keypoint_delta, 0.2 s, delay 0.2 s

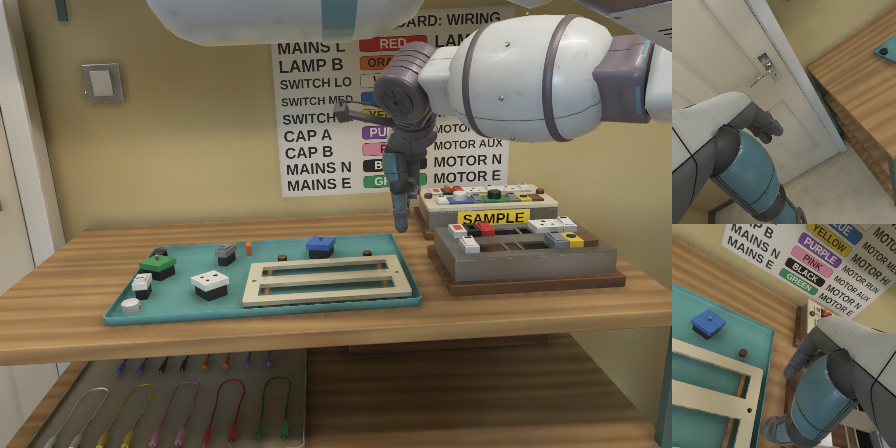R 101 270 908, 0 100 1, 17 -1 98, 36, tips 22 19 153, 21 97 155, 8 54 92. L -793 106 670, 0 100 0, 3 0 -100, 119, tips 21 14 152, 30 -130 154, 6 -130 154. Base. Camera 396, -1 30 95, 100 4 0

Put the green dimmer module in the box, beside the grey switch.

R380500519493499497505499504t500500500i500499500m500500500 L500500500500500500500500500
